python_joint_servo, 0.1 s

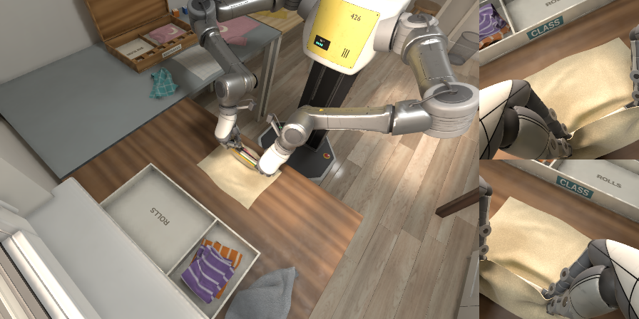R joints 73 46 -80 105 70 -66 84, 629 -65 54, -41 23 -88, 91 0 -42, 0, tips 18 46 135, 28 53 135, 6 55 136, -11 52 132. L joints 86 47 -97 105 77 -52 87, 633 67 54, -42 -22 -88, -91 1 43, 0, tips 17 -43 136, 24 -55 136, 6 -53 136, -11 -52 132. Torso joints 678. Base. Camera 1082 261 774, -46 -31 -83, -63 77 6
right.servo_j([1.276, 0.805, -1.393, 1.840, 1.229, -1.148, 1.474])
right.gripper.move(0.000)
right.move_thumb(0.018, 0.046, 0.135)
right.move_index(0.028, 0.053, 0.135)
right.move_middle(0.006, 0.055, 0.136)
right.move_ring(-0.011, 0.052, 0.132)
left.servo_j([1.502, 0.820, -1.700, 1.828, 1.348, -0.908, 1.514])
left.gripper.move(0.000)
left.move_thumb(0.017, -0.043, 0.136)
left.move_index(0.024, -0.055, 0.136)
left.move_middle(0.006, -0.053, 0.136)
left.move_ring(-0.011, -0.052, 0.132)
torso.move(0.678)
base.move(0.000, 0.000, 0.000)

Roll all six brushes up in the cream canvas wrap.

right.servo_j([1.280, 0.787, -1.387, 1.791, 1.289, -1.156, 1.430])
right.move_thumb(0.020, 0.070, 0.125)
right.move_index(0.022, 0.039, 0.130)
right.move_middle(0.006, 0.046, 0.131)
left.servo_j([1.502, 0.798, -1.693, 1.780, 1.418, -0.922, 1.461])
left.move_thumb(0.020, -0.070, 0.125)
left.move_index(0.021, -0.040, 0.130)
left.move_middle(0.006, -0.047, 0.132)
